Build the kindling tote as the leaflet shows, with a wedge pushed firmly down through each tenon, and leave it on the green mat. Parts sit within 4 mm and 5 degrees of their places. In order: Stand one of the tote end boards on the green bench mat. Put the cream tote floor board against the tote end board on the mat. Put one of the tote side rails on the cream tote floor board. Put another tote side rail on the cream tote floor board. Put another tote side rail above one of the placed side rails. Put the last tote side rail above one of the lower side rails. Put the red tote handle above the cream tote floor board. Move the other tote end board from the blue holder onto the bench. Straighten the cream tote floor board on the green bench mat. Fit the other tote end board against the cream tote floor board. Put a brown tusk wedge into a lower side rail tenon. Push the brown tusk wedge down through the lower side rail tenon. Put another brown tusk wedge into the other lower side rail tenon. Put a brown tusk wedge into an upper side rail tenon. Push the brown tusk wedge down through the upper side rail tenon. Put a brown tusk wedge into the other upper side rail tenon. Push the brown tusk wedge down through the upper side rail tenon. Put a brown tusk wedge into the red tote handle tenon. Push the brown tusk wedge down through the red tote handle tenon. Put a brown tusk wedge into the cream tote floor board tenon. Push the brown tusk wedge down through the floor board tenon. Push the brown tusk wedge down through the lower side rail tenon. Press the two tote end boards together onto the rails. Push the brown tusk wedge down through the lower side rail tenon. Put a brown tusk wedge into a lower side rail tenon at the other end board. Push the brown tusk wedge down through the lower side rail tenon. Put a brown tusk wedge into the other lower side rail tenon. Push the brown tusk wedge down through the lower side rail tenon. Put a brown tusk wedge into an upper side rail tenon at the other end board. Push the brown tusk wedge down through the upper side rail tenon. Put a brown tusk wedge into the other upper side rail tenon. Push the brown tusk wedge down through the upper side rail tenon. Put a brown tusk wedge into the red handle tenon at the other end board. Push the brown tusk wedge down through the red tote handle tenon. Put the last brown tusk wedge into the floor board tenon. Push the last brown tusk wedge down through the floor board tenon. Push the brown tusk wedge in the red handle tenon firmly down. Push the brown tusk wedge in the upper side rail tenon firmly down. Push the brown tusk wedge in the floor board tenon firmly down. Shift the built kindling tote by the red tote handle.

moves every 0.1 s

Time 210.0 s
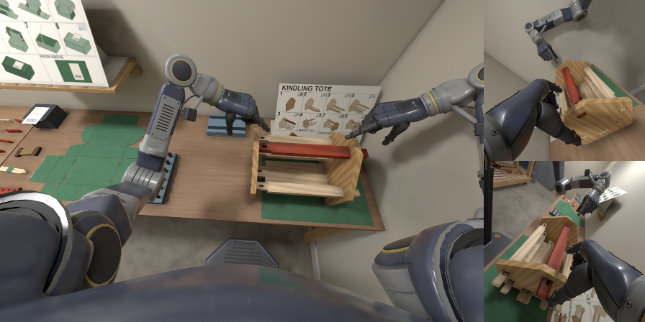C561 R593606328489599500401489510071t515488623i515606624m506543574r490540566l479539560e620583257 L504605335524597498403524508071t515512623i516394624m506457577r490460566l479461560e432612295 E504560

Lm500500498
B499504500
B496516499
B492531499
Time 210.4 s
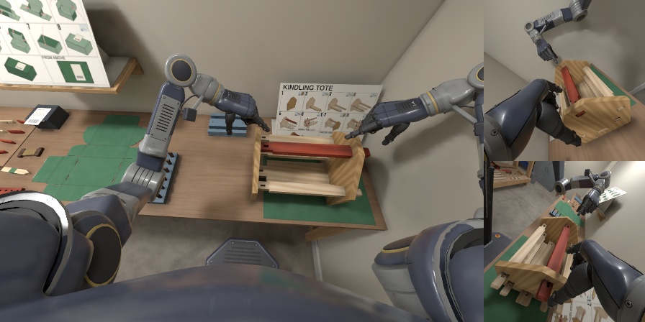C561 R592607327488599500401488510071t515488623i515606624m506543574r490540566l479539560e618583256 L503605335523597498403524508072t515512623i516394624m506456575r490460566l479461560e430612294 E503560

B489540498
B489541498
B491533499
B495519500
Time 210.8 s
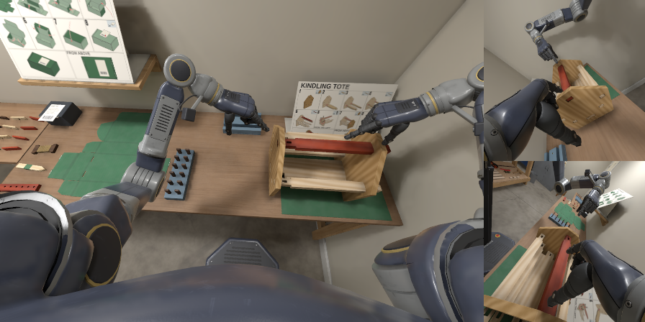C561 R594605328490599501401490510071t515488623i515606624m506543574r490540566l479539560e626583258 L505605335525597498404525508072t515512623i516394624m506456575r490460566l479461560e437612296 E504560

L511501501
hold
hold
hold
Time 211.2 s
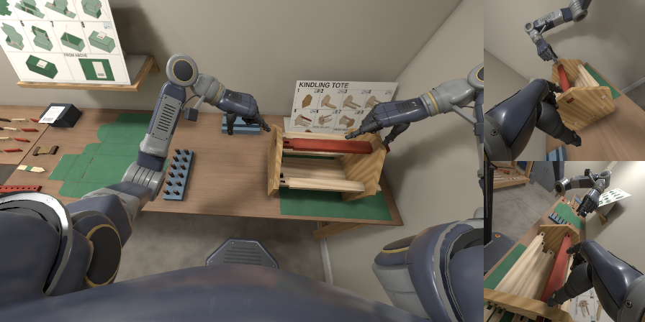C561 R593607328488599500401488510071t515488623i515606624m506543574r490540566l479539560e618582256 L504605335523597498403523508072t515512623i516394624m506456575r490460566l479461560e430611295 E503560

hold
hold
hold
hold
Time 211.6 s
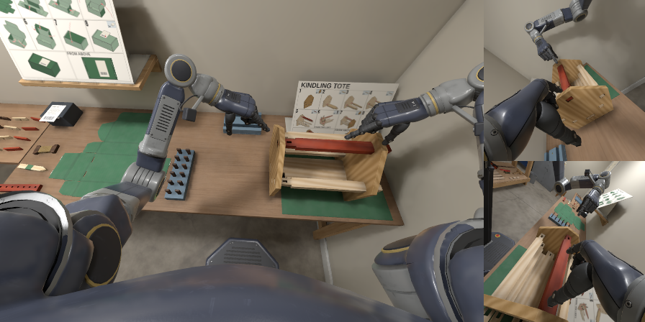C561 R593606328489599500401489510071t515488623i515606624m506543574r490540566l479539560e621583257 L504605335524597498403525508072t515512623i516394624m506456575r490460566l479461560e433612295 E504560

hold
Rt500503501i500499500 L500500499t500497501i500501500
Rt500513501i500491501 L492500498499498500500t500485502i499509502
Rt500515501i500488501 L481500498498494499500t500483501i499512501
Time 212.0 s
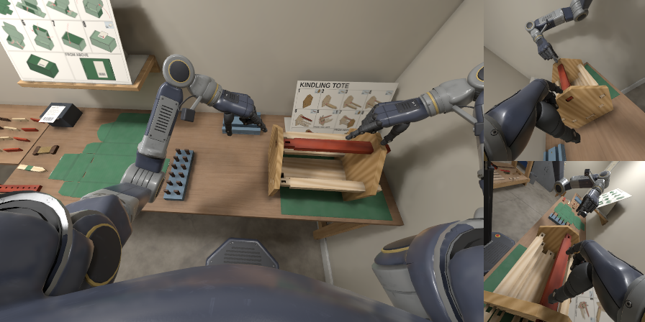C561 R593607328489599500401489510065t515492624i515602624m506543574r490540566l479539560e620583257 L503605335524597498403524507066t515508624i515397625m506456575r490460566l479461560e431612294 E503560

R495498498t500512500i500484501 L467502499496490498500i500515501
R492498498500501500500t500511500i500486501 L457503499494487498500t500490500i500512500
R482498497498505501500t500513500i500486500 L453504499494485498500t500486500i500512500
R470497496497508503500t500514500i500488500 L451504499494483498500t500485500i500512500
